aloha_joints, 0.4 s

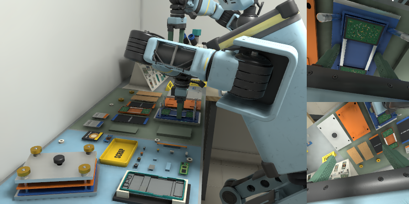R joints 150 42 -92 101 -66 103 -118, 478 -202 1066, 0 0 -100, 0 100 0, 110. L joints 129 0 -109 104 -87 70 -61, 376 -67 791, -1 0 -100, -29 96 0, 82. Torso joints 337. Base. Camera -13 914 1221, 44 -83 -35, -87 -48 3
[2.257, -0.001, -1.899, 1.809, -1.513, 1.218, -1.066, 0.74, 2.621, 0.728, -1.598, 1.763, -1.145, 1.791, -2.064, 1.00, 0.337, 0.000, 0.000, 0.000]

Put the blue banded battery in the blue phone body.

[2.337, 0.072, -1.840, 1.829, -1.420, 1.271, -1.139, 0.63, 2.619, 0.728, -1.599, 1.763, -1.146, 1.789, -2.064, 1.00, 0.338, 0.000, 0.000, 0.000]
